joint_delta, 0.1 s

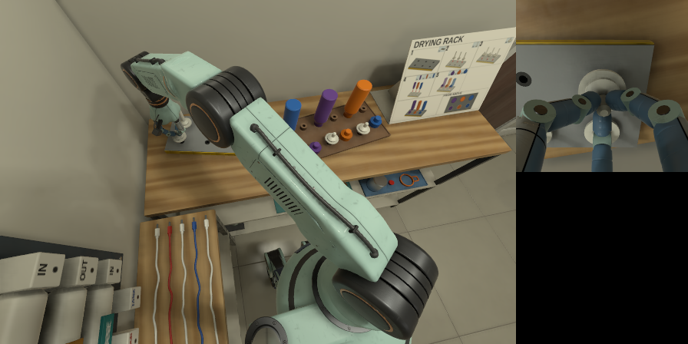R joints -32 59 49 -4 66 -10, 557 367 886, 0 1 -100, 72 69 0, 6, tips 0 -10 146, 10 6 146, -10 6 146. Torso joints 278. Base. Head -14 64. Camera 32 195 1507, 42 -11 -90, -25 -97 0

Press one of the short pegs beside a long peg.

R504496516507481494504t500518489i476486482m523488483 B500500500
